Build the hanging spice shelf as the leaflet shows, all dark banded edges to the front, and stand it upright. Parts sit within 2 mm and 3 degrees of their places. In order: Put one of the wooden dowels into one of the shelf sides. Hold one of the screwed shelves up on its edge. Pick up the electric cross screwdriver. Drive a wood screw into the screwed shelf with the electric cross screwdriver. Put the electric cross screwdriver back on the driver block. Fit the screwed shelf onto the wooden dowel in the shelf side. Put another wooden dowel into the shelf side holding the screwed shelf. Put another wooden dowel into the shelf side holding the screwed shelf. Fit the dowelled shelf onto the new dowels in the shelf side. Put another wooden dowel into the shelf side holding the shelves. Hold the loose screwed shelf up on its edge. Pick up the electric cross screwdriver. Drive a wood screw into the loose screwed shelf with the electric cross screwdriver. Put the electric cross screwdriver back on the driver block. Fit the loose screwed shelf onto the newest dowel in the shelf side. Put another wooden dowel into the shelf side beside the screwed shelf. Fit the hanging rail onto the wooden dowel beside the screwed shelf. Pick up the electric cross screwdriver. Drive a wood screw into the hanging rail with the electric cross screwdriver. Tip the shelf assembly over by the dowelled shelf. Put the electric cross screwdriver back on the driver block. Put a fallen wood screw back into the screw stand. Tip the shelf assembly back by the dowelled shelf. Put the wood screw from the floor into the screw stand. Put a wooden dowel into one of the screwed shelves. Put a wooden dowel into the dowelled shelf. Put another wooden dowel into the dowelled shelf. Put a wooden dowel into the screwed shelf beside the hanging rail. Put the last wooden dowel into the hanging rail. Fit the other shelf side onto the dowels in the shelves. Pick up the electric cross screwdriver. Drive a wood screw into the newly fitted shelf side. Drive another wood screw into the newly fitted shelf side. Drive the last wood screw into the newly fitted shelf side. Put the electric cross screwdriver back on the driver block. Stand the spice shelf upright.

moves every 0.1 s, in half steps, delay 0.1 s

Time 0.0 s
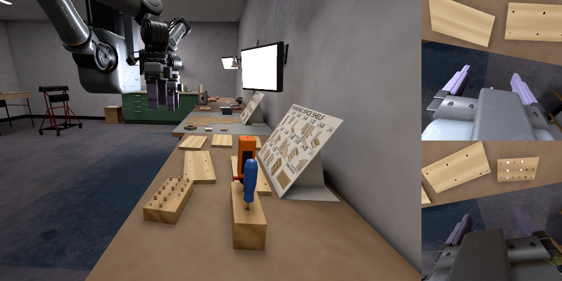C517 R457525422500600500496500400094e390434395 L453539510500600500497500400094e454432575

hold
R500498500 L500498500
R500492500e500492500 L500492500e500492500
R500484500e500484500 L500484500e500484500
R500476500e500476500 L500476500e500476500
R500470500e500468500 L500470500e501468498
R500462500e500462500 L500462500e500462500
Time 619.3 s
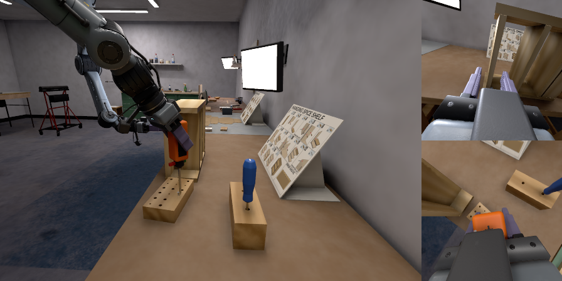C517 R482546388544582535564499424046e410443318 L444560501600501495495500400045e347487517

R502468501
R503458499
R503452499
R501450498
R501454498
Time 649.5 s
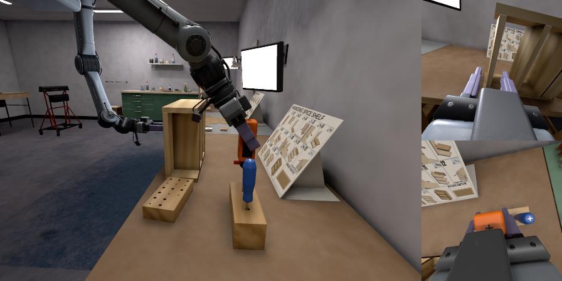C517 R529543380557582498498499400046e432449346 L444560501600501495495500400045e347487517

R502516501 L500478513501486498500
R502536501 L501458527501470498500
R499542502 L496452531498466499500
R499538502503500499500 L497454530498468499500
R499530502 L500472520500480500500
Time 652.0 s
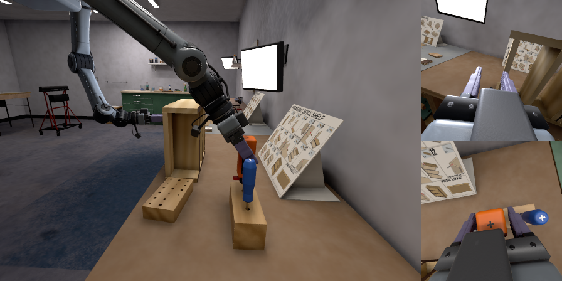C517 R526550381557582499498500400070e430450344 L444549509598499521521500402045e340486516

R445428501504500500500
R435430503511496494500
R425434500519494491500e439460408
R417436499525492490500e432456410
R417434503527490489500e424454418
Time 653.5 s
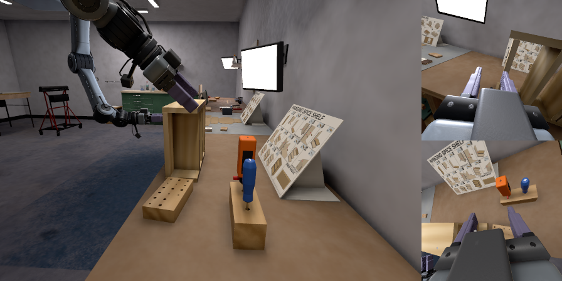C517 R490516381566569528509530405070e401431308 L444549508598499521521500402045e340486516

B491488464
B487483449
B485481441
B485481441
B486483448
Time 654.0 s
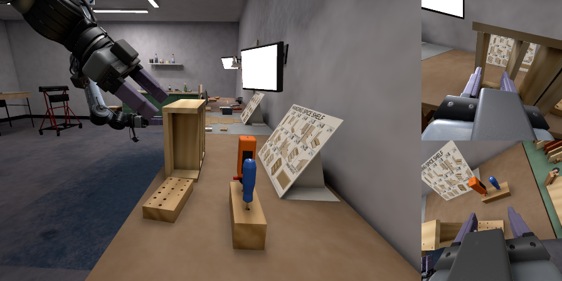C517 R469516347570569515491529405070e369431292 L448549481600499502502500400045e348486508

B490488462
B495494480
hold
hold
hold
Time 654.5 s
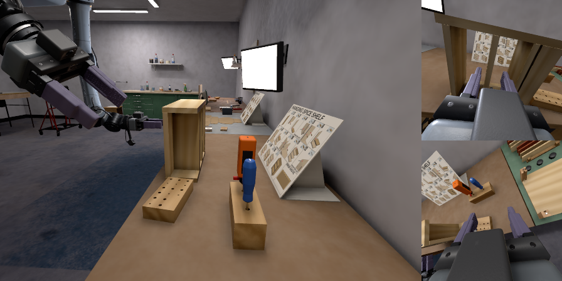C517 R460516336571569510484530406070e355431288 L448549470600499495495500400045e350486505

hold
hold
R500506500 L500506500
R500520500e500520500 L500520500e501518498
R500536500e500536500 L500536500e500536500
R499544502e500542500 L499544502e500544500
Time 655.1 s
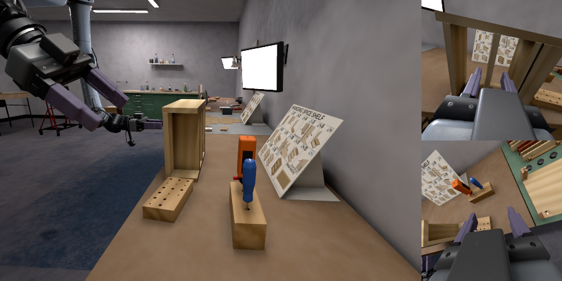C517 R460520336571569510484530406070e356436288 L448552470600499495495500400045e350490504

R500538500e500540500 L500540500e499540502
R500528500e498532499 L501528498e497534505
R500514500 L500514500e497518505
hold
hold
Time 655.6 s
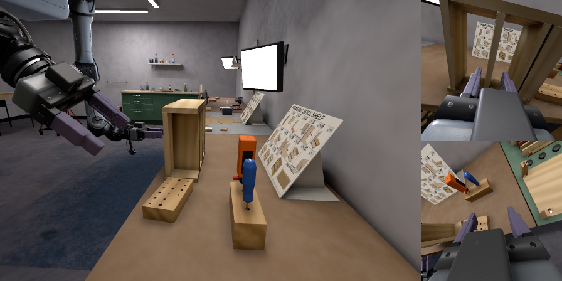C517 R460527336571569510484530406070e355442288 L448560471600499495495500400045e350497505

hold
hold
hold
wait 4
L527500499
L556500498
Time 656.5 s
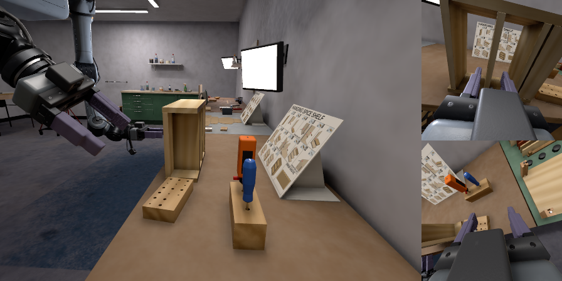C517 R460527336571569510484530406070e355442288 L449560470600500495495500400045e351498504

L572498498
L574500497
L583502497
L595500496
L581498496
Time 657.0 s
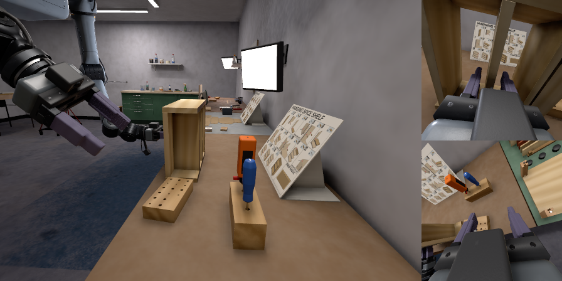C517 R460527336571569510484530406070e355442288 L470560470600499495495500400045e366499499

L556500498
L525502498
hold
hold
L500500500499500502460
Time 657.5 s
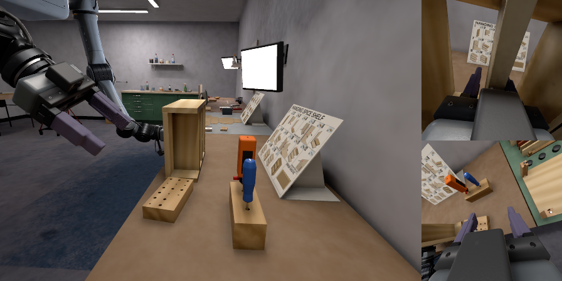C517 R460527336571569510484530406070e355442288 L481560469600499495495500400045e371499497

L500500500499500502460
L500502500500500500460
hold
L500500500500500500460
L500498500500500500472
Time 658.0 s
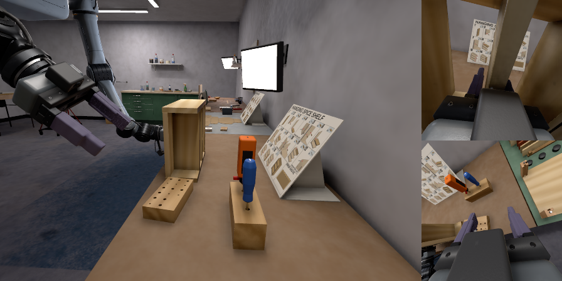C517 R460527336571569510484530406070e355442288 L481560469600500495495500400023e371499497

hold
hold
hold
hold
hold
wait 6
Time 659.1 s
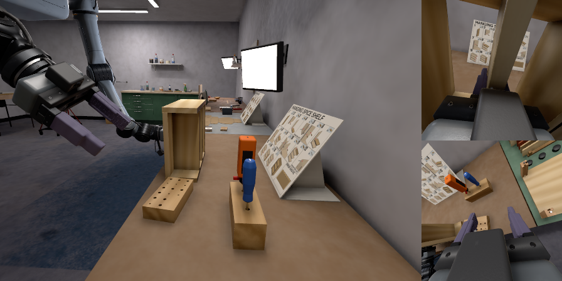C517 R460527336571569510484530406070e355442288 L480560469600499495495500400022e371499497

hold
hold
hold
hold
hold
L502490510492500503500
